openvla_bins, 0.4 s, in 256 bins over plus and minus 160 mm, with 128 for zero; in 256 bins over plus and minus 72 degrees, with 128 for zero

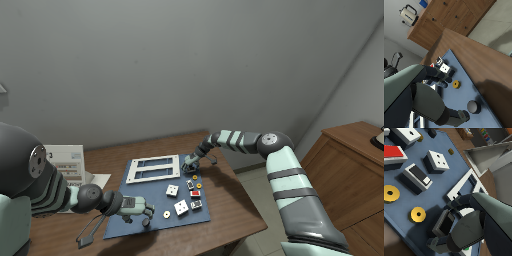R -4 230 703, 0 81 59, -98 13 -18, 54, tips 12 6 105, 20 73 106, 5 73 105, -8 34 55. L -184 321 457, 1 81 59, -97 16 -20, 56, tips 13 -5 104, 20 -73 105, 5 -74 106, -8 -34 55. Base. Camera 1412, 0 -81 -59

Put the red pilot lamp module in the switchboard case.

128 128 128 128 128 128 83 128 132 128 128 125 128 128 125 128 128 128 128 128 128 128 128 128 128 177 128 128 128 128 128 128 128 128 128 128 128 128 128 128 128
